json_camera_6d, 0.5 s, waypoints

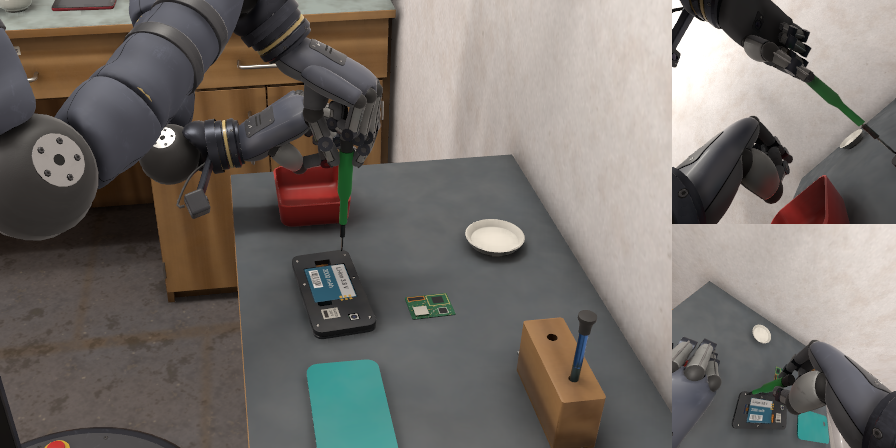R 10 -74 949, 3 88 47, 100 2 -9, 2, tips 15 35 124, 16 60 125, 6 45 63, -10 43 56, -22 42 50. L 19 -87 1079, 85 30 43, -50 68 53, 0, tips 21 -44 80, 18 -48 125, 6 -43 74, -10 -40 67, -22 -39 60. Base. Camera 1489, -1 -83 -56
{"right": {"position": [0.010, -0.074, 0.949], "rotation": [0.086, -0.467, 0.880, 0.996, 0.015, -0.089], "gripper": 0.002, "thumb": [0.015, 0.035, 0.124], "index": [0.016, 0.060, 0.125], "middle": [0.006, 0.045, 0.063], "ring": [-0.010, 0.043, 0.056], "little": [-0.022, 0.042, 0.050]}, "left": {"position": [0.019, -0.087, 1.079], "rotation": [0.132, 0.667, -0.733, -0.503, 0.682, 0.530], "gripper": 0.000, "thumb": [0.021, -0.044, 0.080], "index": [0.018, -0.048, 0.125], "middle": [0.006, -0.043, 0.074], "ring": [-0.010, -0.040, 0.067], "little": [-0.022, -0.039, 0.060]}, "base": [0.000, 0.000, 0.000]}

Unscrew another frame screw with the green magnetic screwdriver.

{"right": {"position": [0.010, -0.074, 0.950], "rotation": [0.440, -0.398, 0.805, 0.898, 0.212, -0.385], "gripper": 0.000, "thumb": [0.018, 0.052, 0.118], "index": [0.019, 0.041, 0.118], "middle": [0.006, 0.045, 0.063], "ring": [-0.011, 0.042, 0.056], "little": [-0.022, 0.042, 0.050]}, "left": {"position": [0.019, -0.087, 1.079], "rotation": [0.132, 0.667, -0.733, -0.503, 0.682, 0.531], "gripper": 0.000, "thumb": [0.021, -0.044, 0.080], "index": [0.017, -0.048, 0.124], "middle": [0.006, -0.043, 0.075], "ring": [-0.010, -0.040, 0.067], "little": [-0.022, -0.039, 0.060]}, "base": [0.000, 0.000, 0.000]}
